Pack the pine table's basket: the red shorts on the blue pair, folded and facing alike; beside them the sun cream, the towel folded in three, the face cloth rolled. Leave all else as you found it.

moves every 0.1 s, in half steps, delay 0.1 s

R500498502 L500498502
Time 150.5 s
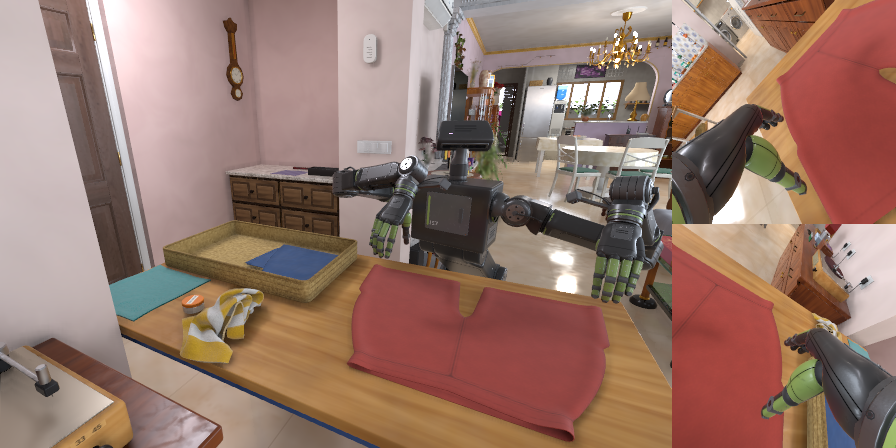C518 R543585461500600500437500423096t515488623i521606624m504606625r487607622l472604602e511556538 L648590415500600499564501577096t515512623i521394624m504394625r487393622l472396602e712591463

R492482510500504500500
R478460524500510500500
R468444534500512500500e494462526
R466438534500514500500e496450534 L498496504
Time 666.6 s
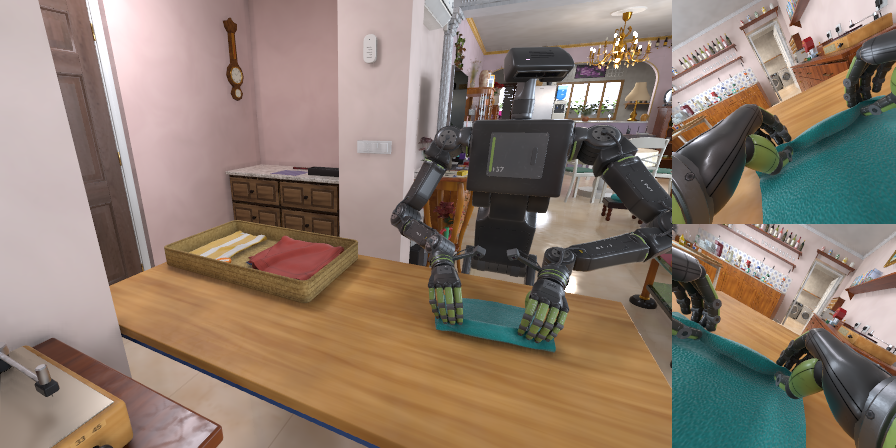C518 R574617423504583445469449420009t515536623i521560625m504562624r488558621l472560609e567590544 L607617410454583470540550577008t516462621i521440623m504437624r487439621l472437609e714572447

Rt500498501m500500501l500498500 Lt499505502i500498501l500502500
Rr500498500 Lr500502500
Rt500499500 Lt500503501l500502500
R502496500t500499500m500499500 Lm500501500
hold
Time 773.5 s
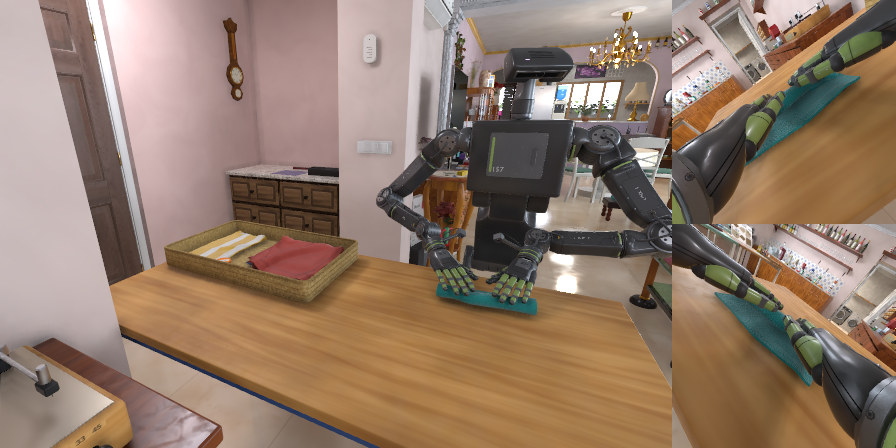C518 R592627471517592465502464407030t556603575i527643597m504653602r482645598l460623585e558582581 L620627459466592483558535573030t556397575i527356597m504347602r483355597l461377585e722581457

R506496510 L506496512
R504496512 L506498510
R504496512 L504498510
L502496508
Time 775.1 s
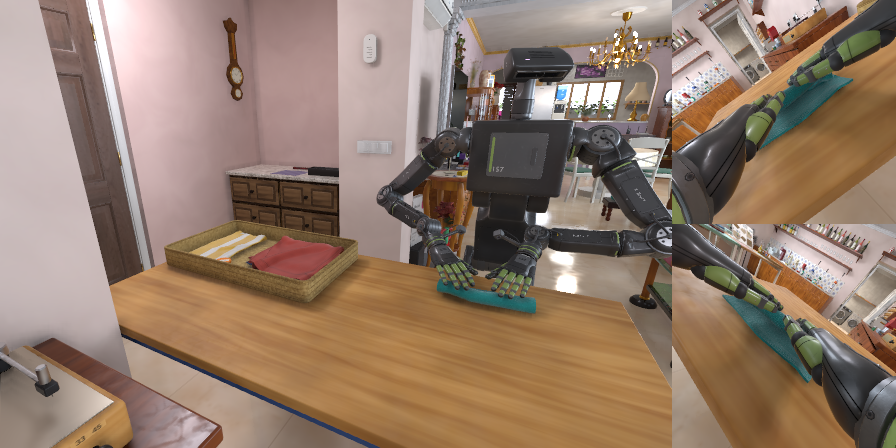C518 R594626476517592465502464407030t556603575i527643597m504653602r482645598l460623585e559581586 L622626465465592483559535573030t556397575i527356597m504347602r483355597l461377585e723582459

R502478500 L502476500
R500472500 L500472502
R500470500502502500500 L500472498502500500500
R496462488510508496500 L498460484510498496500
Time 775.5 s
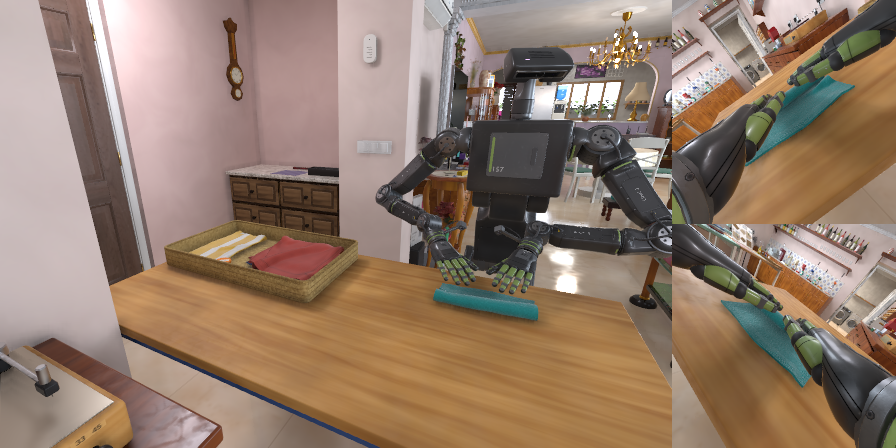C518 R594621476517592465502464407030t556603575i527643597m504653602r482645598l460623585e558580586 L622622465465592483559535573030t556397575i527356597m504347602r483355597l461377585e723582458

R492452474518514492500 L496450468518494494500e490470464
R490444466522516492500 L496444460522494492500
R488446468522516492500 L496446460522494492500
R490456472520516492500 L498456466522494492500
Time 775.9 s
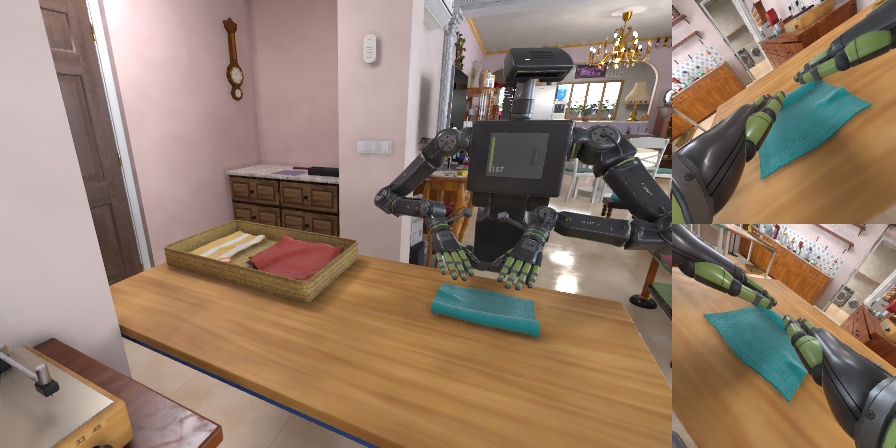C518 R592611471519595476490477403030t556603575i527643597m504653602r482645598l460623585e556582578 L621611458470595494557522579030t556397575i527356597m504347602r483355597l461377585e721576452

R492468476520516492500 L498468472520494492500
R492474478522516492500 L498472472520494492500
R492476478520516492500 L498474472520496492500
R492476476520516492500 L498474470520496492500
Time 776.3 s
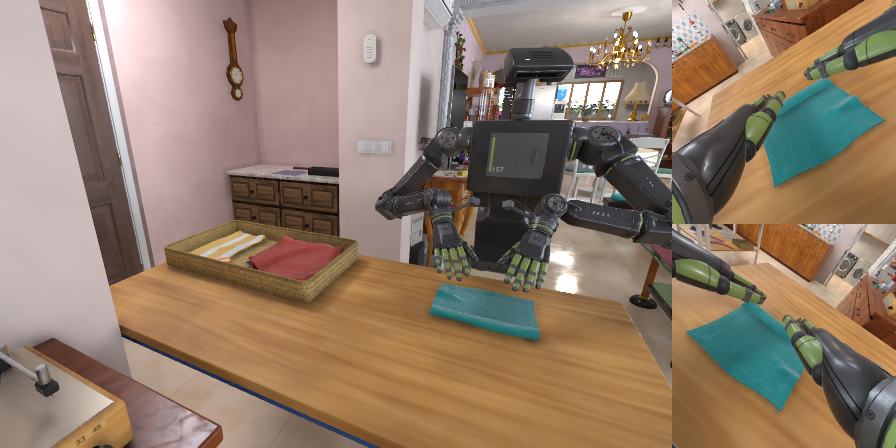C518 R590605466524596488477494403030t556603575i527643597m504653602r482645598l460623585e555584564 L621605452476597508555506584030t556397575i527356597m504347602r483355597l461377585e719570446

R492476478520516492500 L498474472520494492500e488470478
R492474478520516492500 L498474472520494492500e488470478
R492476480520514494500 L498476474520494494500
R496484488512508496500 L498484486512496496500
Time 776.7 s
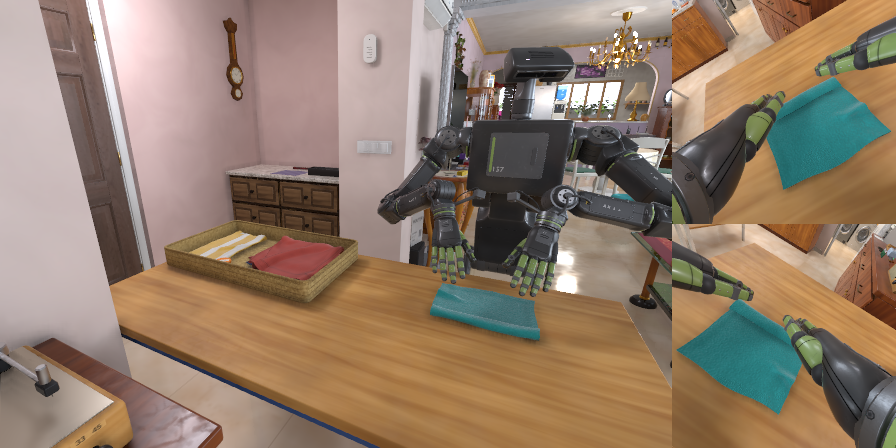C518 R588600461530596500466510407030t556603575i527643597m504653602r482645598l460623585e556583551 L620600446482596522551490585030t556397575i527356597m504347602r483355597l461377585e717564442

hold
hold
hold
hold
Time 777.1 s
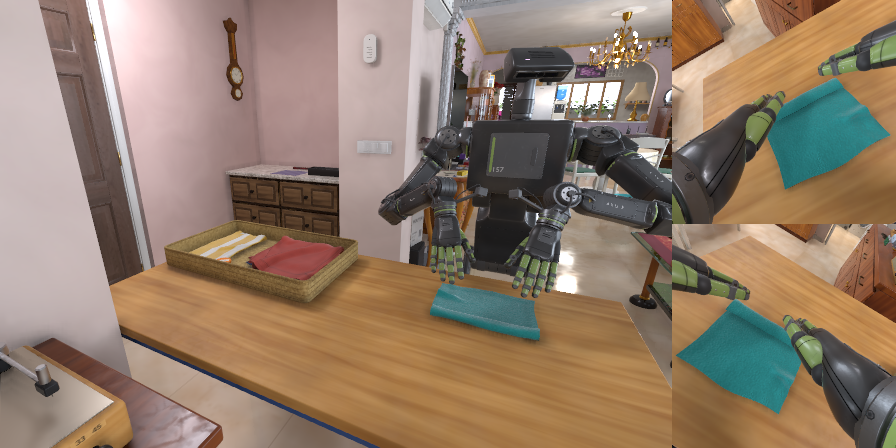C518 R587599460531595503464514408030t556603575i527643597m504653602r482645598l460623585e556583546 L620598445483595525550486585030t556397575i527356597m504347602r483355597l461377585e716563440

Lt510507503i499505505m500502502r500501501
Lt522532520i497514514m500513511r501506506l500501501
Lt514562538i495529523m500529519r502514513l503503504
R500498502 Lt480586545i496530520m500534518r504527519l506509510
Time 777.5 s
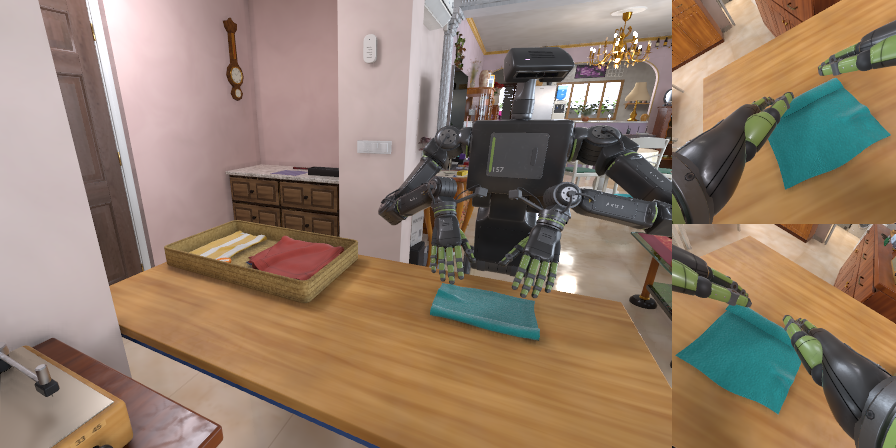C518 R587599460531595503464514408030t556603575i527643597m504653602r482645598l460623585e556583546 L620599445483595525550486585038t572413585i525365606m504354609r483358601l461378586e716563441

Lt441587530i497520512m500528511r504527517l510517515
Lt450556513i499512506m500518505r503521511l508512511
Lt466529499m500511502r501513505l504506505
Lt486511497l502504503
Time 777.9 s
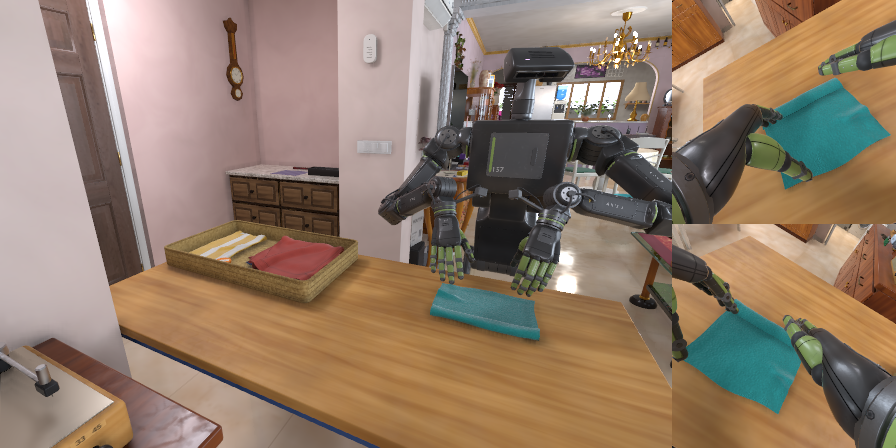C518 R587599460531595502464514408030t556603575i527643597m504653602r482645598l460623585e556583546 L620599445483595525550486585096t524505625i521391623m504389625r487388620l470392600e716563441

Lt493505498
Rt510494503i499496505m500498502
Rt521470519i498489512m500487511r501495506l501499502
Rt514439538i496474521m500471519r502488511l504495506
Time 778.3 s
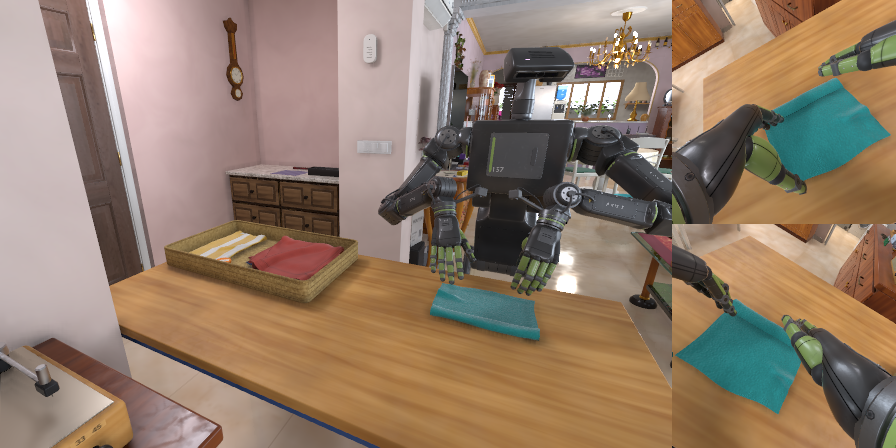C518 R587599460531595502464514408031t561600576i526641600m504652604r482644598l460623585e556583546 L620599445483595525550486585096t515512623i521396625m504393625r487393622l472396602e716563441

Rt481415545i496472520m500466518r504473519l508489512
Rt443412531m500472511r504473516l509488512
Rt449445514i498486507m500483505r503477511l508487511
Rt466471500m500489502r502487505
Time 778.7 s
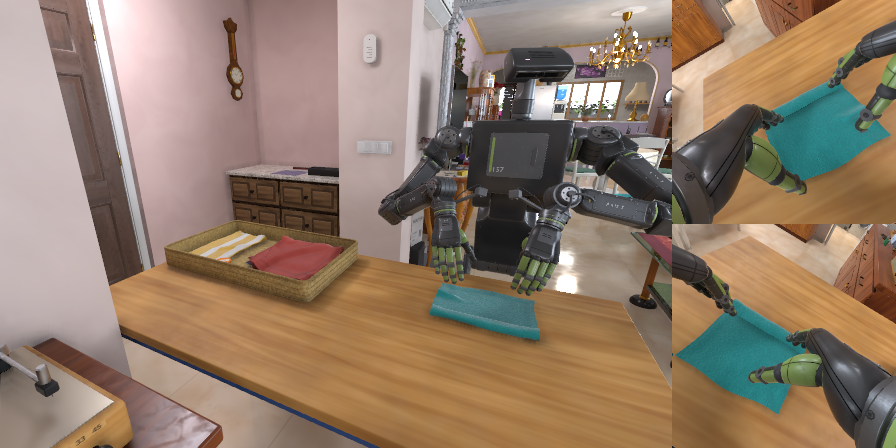C518 R587599460531595502464514408092t538507626i522613621m504615624r486617618l468612597e556583546 L620599445483595525550486586096t515512623i521396625m504393625r487393622l472396602e716563441

Rt487488497l502496503
Rt493493498i500498501r500497501l501498502
hold
hold
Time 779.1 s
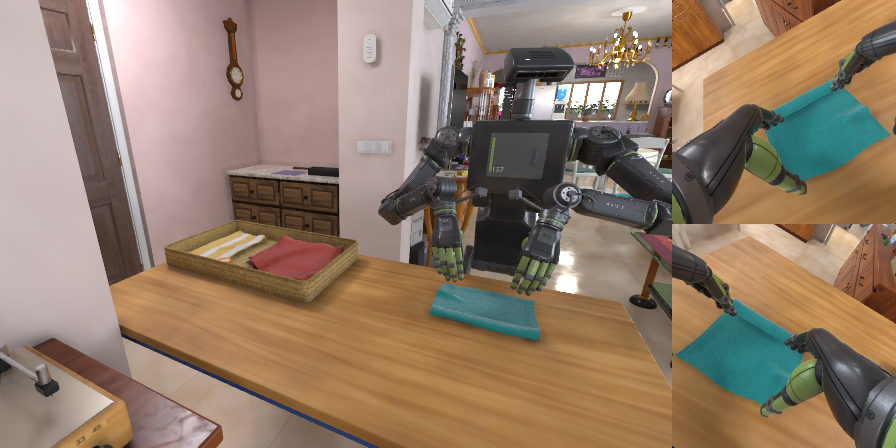C518 R587599460531595502464514408096t516489623i521606624m504607625r488607621l471605602e556583546 L620599445483595525550486585096t515512623i521396625m504393625r487393622l472396602e716563441

hold
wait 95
R490504482498502502500t500507501i500494501m500492500r500492500l500494503 L490504480498500502500t500488502i500507501m500508500r500507500l500505503
R480512462494504504500t500512501i500488501m500488500r500487500l500490505 L480510458494500504500t500483502i500512501m500513500r500512500l500509505
R476514452492504504500t500512501i500486501m500488500r500487500l500490505 L476514448492500504500t500484501i500510500m500512500r500512500l500509504
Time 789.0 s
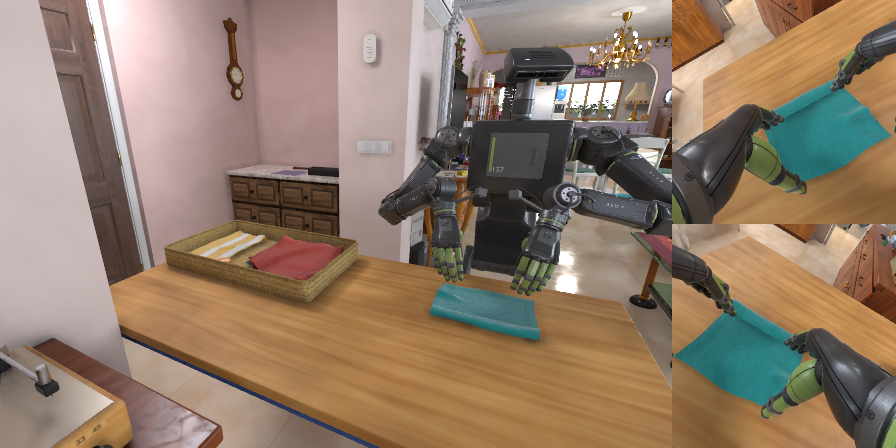C518 R586599458530595502463513408096t515489623i521604625m504605625r487605621l472602604e556583545 L619599443483595525550487586096t515510623i521398625m504395625r487395622l472397603e715563441

R476514452492504504500t500512500i500488500m500488500r500487500l500495502 L476514448492500502500t500490500i500505498m500512500r500512500l501510504
R478512454492504504500t500502500i500499500m500499500r500495500 L476514450492500502500t500496500i500506499m500505500r500505500l501508503
R476512454492504504500t500508500i500497500m500498500r500495500l500497501 L476514452492500504500t500498500i500504500m500505500r500505500
R476512454492504506500t500502500i500499500l500497501 L476512452492500504500t500498500i500501500m499500500r500504500
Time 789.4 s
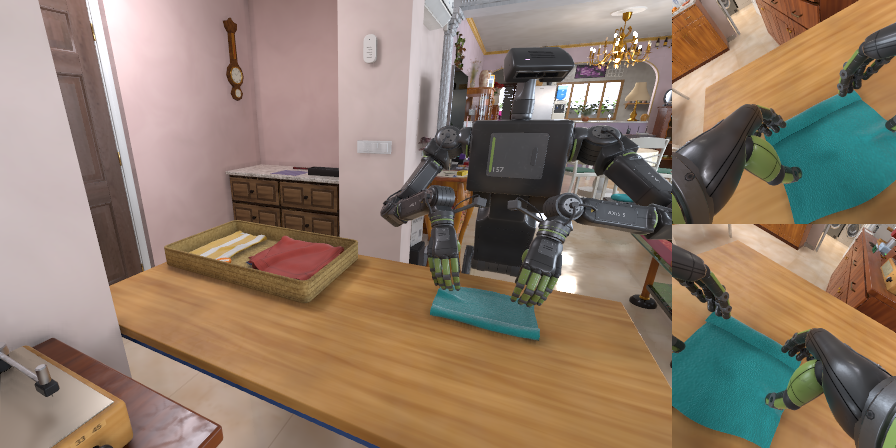C518 R581603448527596496461508408072t515504624i521589625m504591625r487589621l472591608e557583541 L613603431481596520550492586069t515493625i521410625m504410625r487410622l473409608e712563440

R478514458492504506500t500508500i500495500m500496500 L476514454492500504500t500493500i500501500m500501500l500501500e482496496
R484520468492502504500t500501500m500496500 L482520464492500504500t500499500i500502500m500503500
R490526482494502502500i500501500m500499500 L490526478494500504500t500497500i500503500m500502500
R494530490494502502500t500505500i500497500m500498500 L494530486496500502500t500503500m500503500
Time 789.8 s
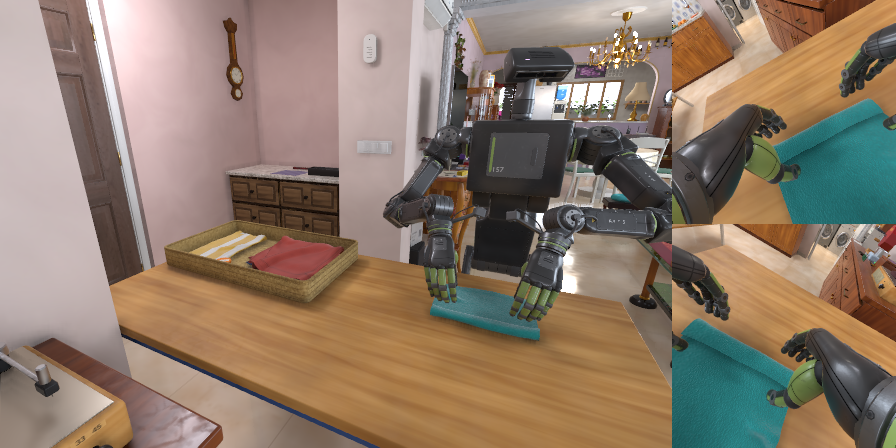C518 R576607438524597490458501409064t515509624i521587626m504589625r487587621l472589609e559583537 L608606421478596515551498586062t515489625i521413625m504412625r487413622l473412609e708563440

R496528490t500499500i500499500m500497500 L494528488494500502500m500501500
R496524494498500502500t500504500i500497500m500498500 L496524494
R500520498t500497500i500501500m500498500 L500520498
R502518500498500500500 L500518502
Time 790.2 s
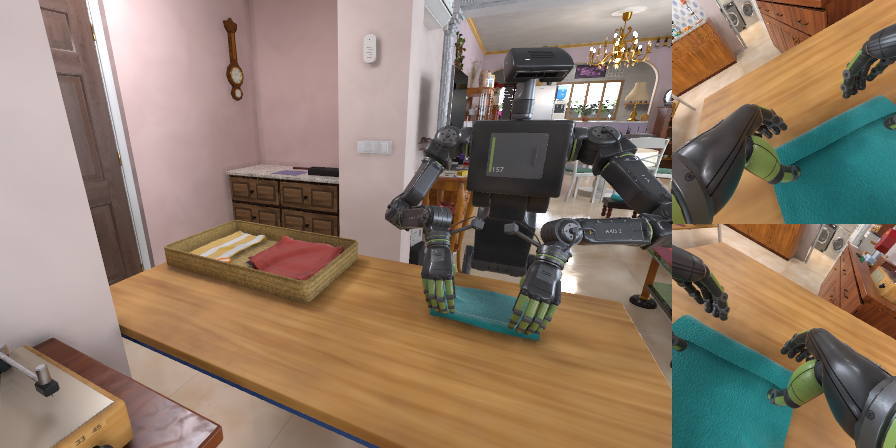C518 R574613436523597488458499409061t515510625i521585626m504587625r487587621l472589609e561584538 L606613418477597512551502586062t515491625i521414625m504414625r487414622l473412609e707566442

R500516502i500501500 L502518502
R500516502 L502516502
R500516502 L502516502
R502510502 L500510502
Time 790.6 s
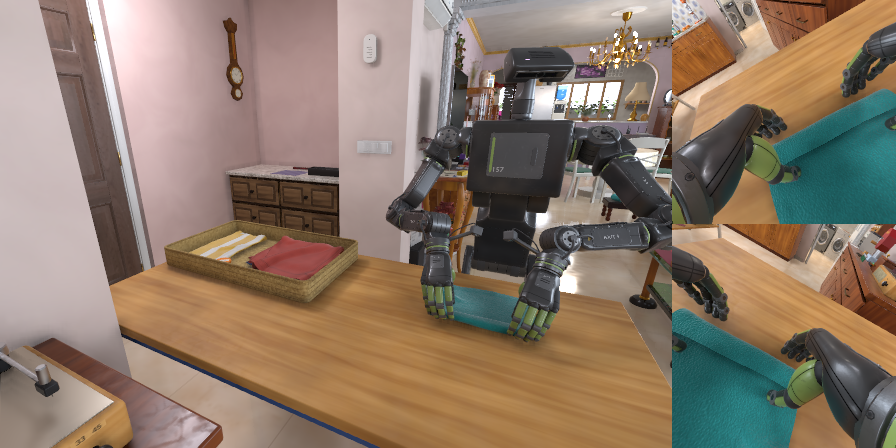C518 R574618435523597487458498409063t515508625i521586626m504586625r487587621l472589609e562586539 L606617418477597512551502586063t515492625i521414625m504414625r487414622l473412609e707568443

hold
hold
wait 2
R500498500498500502500t500506500i500495500m500494500r500494500l500495500 L502496500498500502500t500495500i500506500m500506500r500506500l500506500
Rt500512500i500489500m500488500r500488500l500489500 Lt500489500i500512500m500512500r500512500l500512500
